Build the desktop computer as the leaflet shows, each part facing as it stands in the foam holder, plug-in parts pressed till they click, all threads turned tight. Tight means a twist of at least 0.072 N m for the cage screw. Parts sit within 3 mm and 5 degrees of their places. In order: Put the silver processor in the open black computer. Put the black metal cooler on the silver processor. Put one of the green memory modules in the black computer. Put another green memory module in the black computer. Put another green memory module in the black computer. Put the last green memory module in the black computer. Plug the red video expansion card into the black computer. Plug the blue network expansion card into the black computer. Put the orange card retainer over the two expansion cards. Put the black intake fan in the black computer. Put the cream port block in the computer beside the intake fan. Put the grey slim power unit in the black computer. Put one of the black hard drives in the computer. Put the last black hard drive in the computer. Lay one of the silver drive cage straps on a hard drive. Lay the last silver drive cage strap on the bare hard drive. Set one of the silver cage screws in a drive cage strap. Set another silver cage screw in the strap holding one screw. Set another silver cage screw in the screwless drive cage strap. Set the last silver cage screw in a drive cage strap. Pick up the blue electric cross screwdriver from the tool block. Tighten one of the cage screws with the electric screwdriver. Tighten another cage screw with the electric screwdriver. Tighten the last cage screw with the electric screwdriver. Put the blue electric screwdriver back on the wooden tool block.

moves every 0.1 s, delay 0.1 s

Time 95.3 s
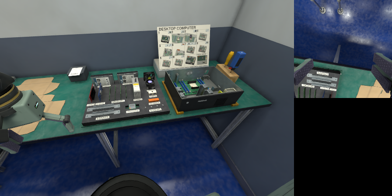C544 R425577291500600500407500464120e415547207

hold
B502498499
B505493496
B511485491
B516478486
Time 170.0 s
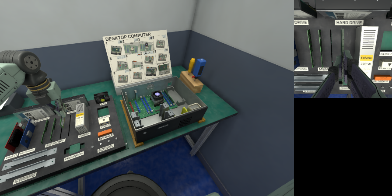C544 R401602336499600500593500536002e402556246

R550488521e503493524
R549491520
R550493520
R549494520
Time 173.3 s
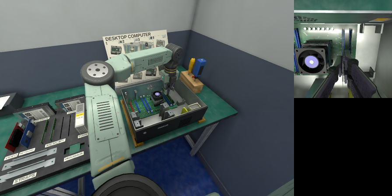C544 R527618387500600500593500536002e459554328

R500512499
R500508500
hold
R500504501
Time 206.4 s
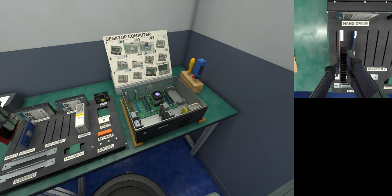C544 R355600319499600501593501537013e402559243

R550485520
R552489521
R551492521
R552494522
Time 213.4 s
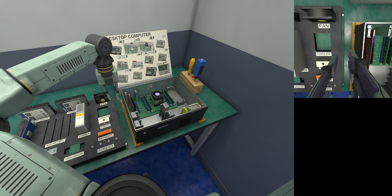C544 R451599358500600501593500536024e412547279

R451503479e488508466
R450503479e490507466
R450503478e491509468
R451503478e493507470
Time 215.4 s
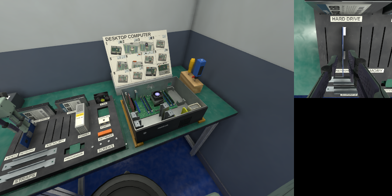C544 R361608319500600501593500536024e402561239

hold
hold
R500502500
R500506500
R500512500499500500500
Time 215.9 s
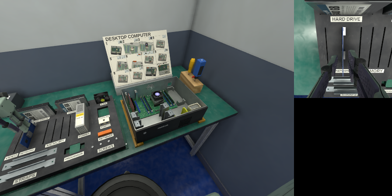C544 R361608319499600501593500536024e402561239

R501516500
R501517500
R500517500500499500500
R500513500
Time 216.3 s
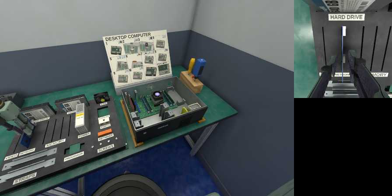C544 R361614319499600500593501536024e401564238

R500508500
R500503500
hold
R500500500500500500476
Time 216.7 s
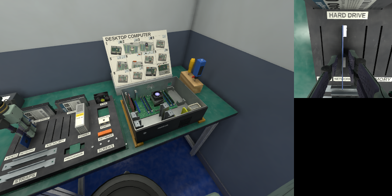C544 R361618319499600500593501536024e401566238

hold
hold
hold
hold
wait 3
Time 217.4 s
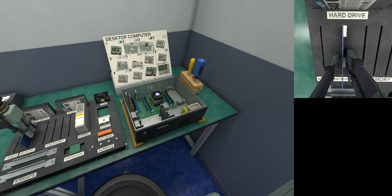C544 R361618319499600500593501536012e401566238

hold
hold
hold
hold
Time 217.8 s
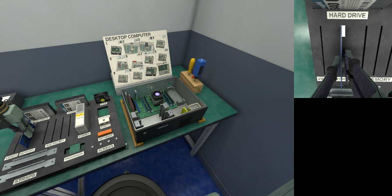C544 R361618319499600500593501536007e401566238

R500493500
R500486500
R500476500
R502471501
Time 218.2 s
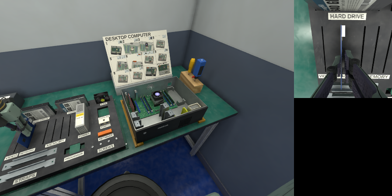C544 R361614319499600500593501537007e401565238

R509474504
R517480507
R530485512
R542486518
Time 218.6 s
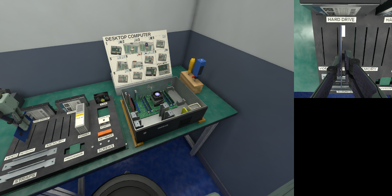C544 R366604321499600500593501537007e402559239

R548487520
R550489521
R551490521e501494513
R552492521e501495515
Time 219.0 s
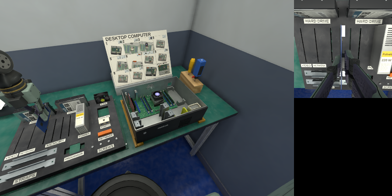C544 R387599330499600500593501536007e403555241

R550493521e501495518
R551492522500500499500e502492521
R551493521
R552494521
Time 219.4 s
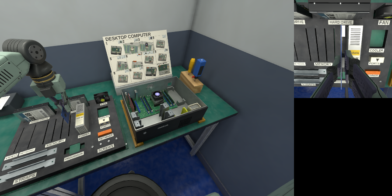C544 R409596339499600500593501537007e404552249

R550494521
R550493521
R551494521
R553494522
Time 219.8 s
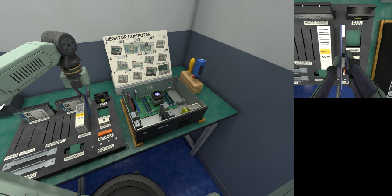C544 R431593347499600499593501537007e406547260

R552494522
R551494521
R550495521
R551497521
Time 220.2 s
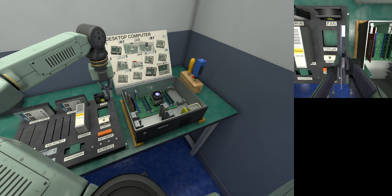C544 R453591356499600499593501537007e412543275

R551501522
R550505521e519508539
R546512519e516519539
R539519516e514519533
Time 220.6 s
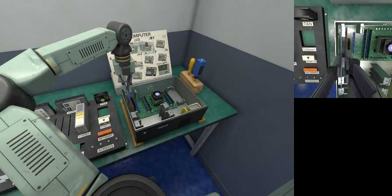C544 R475591365499600499593501536007e421541292

R524523510
R510524504
R502529501
R500533500
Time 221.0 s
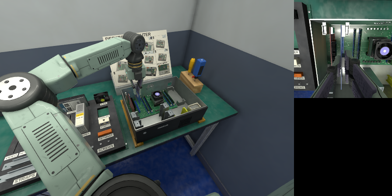C544 R483602369499600499593501536007e425548302

R500528500
R500519500
R500509500
hold
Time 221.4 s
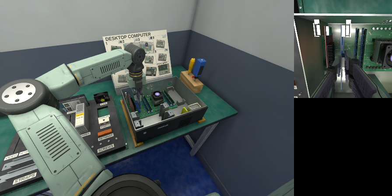C544 R484612369500600499593501537007e423553302

R499500500
hold
hold
hold
R500502500
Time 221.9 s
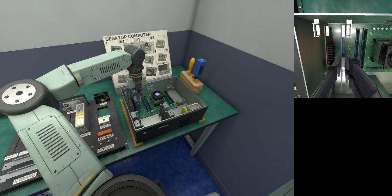C544 R483613369500600500593501536007e423553302

R500505500501500500500
R500509499
R500511499
R500509500
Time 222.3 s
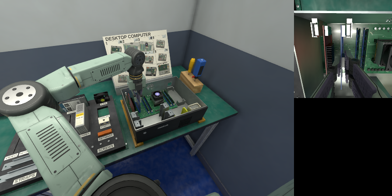C544 R483615369500600500593500536007e423554302

R500506501
R500503500
hold
hold
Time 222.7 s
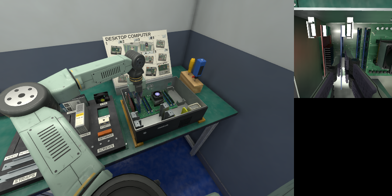C544 R483618369500600500593500536007e422556302

hold
R500503500
R500506500
R500507500
R500508500
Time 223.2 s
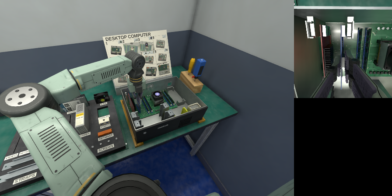C544 R483619369499600501593500536007e422556302

hold
hold
R500504500
R500501500
R500499500
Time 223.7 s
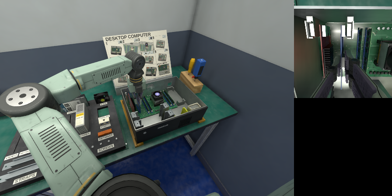C544 R483619369500600500593500536007e422556303

R500497500
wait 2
R500498500
R500500500500500500510
R500500500500500500507
hold
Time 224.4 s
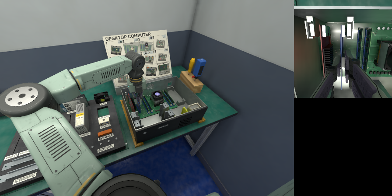C544 R483619369500600500593500536008e422556302

hold
hold
hold
R500494500
R500485500
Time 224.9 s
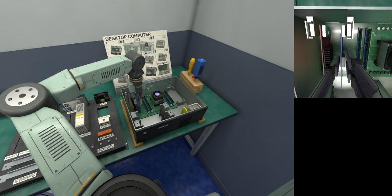C544 R483619369500600500593500536014e422556302

R499472499
R497462496500500500540
R489461486500500500540
R481466475500500500540
